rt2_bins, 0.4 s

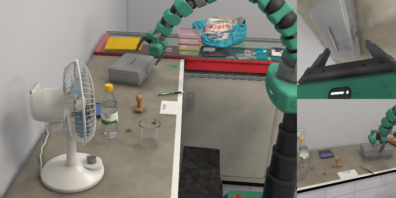R 732 -140 125, 47 -11 -88, -85 21 -48, 110. Camera 553 1783 841, 8 -89 -44, -100 -10 2

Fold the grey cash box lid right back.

0 131 127 124 128 127 131 0
